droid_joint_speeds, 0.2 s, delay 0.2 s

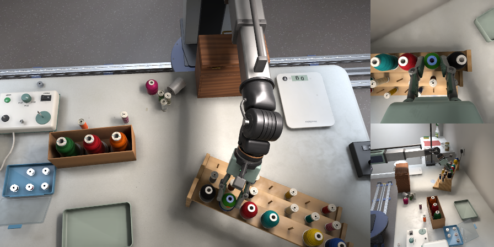R joints 3 93 146 151 -16 -60 -153, 927 -105 165, 54 -27 -80, -44 -90 0, 37. Torso joints 551. Camera 1088 -258 1003, -41 6 -91, 7 100 3

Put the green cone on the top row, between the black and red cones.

[0.00, 0.00, 0.000, 0.000, 0.00, 0.00, 0.00, 0.46, 0.000]
